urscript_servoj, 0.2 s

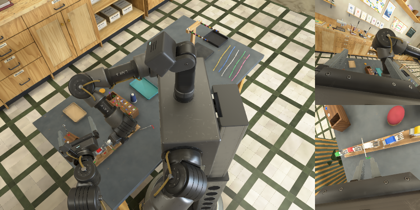R joints 90 -12 -138 130 -74 -43 104, 369 -113 122, 41 -5 -91, -68 -68 -28, 18. L joints 46 28 -25 139 -57 -19 -80, 447 15 489, 35 -94 -7, -92 -35 17, 110. Torso joints 856. Base. Camera 133 531 1292, 1 -60 -80, -100 4 -4
servoj([1.5774, -0.2090, -2.4053, 2.2681, -1.2922, -0.7421, 1.8093]) # right
rq_move(214) # right
servoj([0.8010, 0.4894, -0.4428, 2.4218, -0.9892, -0.3302, -1.3958]) # left
rq_move(0) # left
set_torso([0.856])
set_base([0.000, 0.000, 0.0000])

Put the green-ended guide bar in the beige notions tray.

servoj([1.5346, -0.1465, -2.4072, 2.1797, -1.2354, -0.7663, 1.6557]) # right
servoj([0.8016, 0.4886, -0.4435, 2.4211, -0.9895, -0.3307, -1.3960]) # left
set_base([0.000, 0.000, -0.0003])
